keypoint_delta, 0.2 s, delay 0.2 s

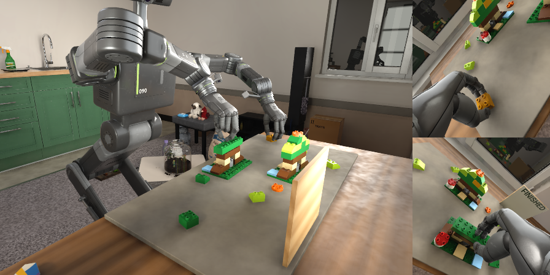R 62 260 813, 0 100 0, 81 0 -59, 12, tips 16 33 123, 23 60 124, 6 61 124, -10 40 65, -22 39 59. L 280 345 1080, 0 100 0, -50 0 87, 26, tips 15 -27 124, 24 -67 125, 6 -67 125, -10 -42 56, -22 -42 51. Base. Camera 1117, 0 31 95, 100 -1 0

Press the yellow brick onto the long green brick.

R499514500504500497497500503t500499501i500503501m500502501r500500501l501500501 L500500500507501487493501513t504469487i497516495m500515494r500500500l500500500 B500500500
